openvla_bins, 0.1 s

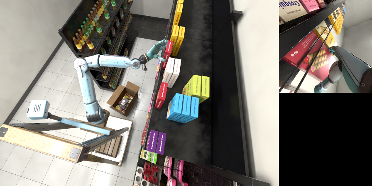R 193 -286 813, 89 11 -44, 29 -89 36, 96, tips 15 -25 115, 21 119 116, 4 120 117, -12 120 113, -28 116 93. Camera 2352, -1 -40 -92

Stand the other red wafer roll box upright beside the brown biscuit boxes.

128 128 128 132 117 133 255 128 128 128 128 128 128 128 128 128 128 128 128 128 128 128
